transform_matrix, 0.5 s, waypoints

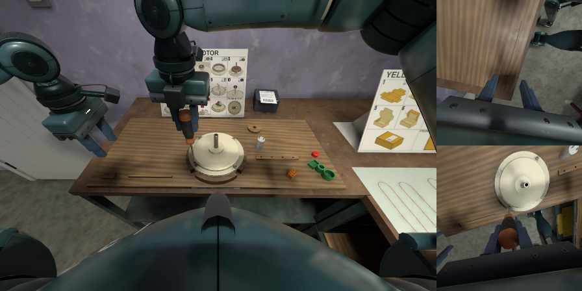R 383 75 229, 0 1 -100, -9 -100 -1, 29. L 370 301 173, 1 -1 -100, -100 0 -1, 46. Base. Head 0 48. Camera 108 0 461, 67 0 -74, 0 -100 0
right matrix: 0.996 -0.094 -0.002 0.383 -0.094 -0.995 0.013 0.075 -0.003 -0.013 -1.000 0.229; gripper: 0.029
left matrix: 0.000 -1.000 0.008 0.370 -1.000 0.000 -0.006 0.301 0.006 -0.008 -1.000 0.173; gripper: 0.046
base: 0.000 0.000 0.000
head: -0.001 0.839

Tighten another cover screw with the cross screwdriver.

right matrix: 0.473 0.881 -0.004 0.383 0.881 -0.473 0.007 0.076 0.004 -0.007 -1.000 0.229; gripper: 0.001
left matrix: 0.000 -1.000 0.008 0.371 -1.000 0.000 -0.006 0.301 0.006 -0.008 -1.000 0.173
head: -0.002 0.837
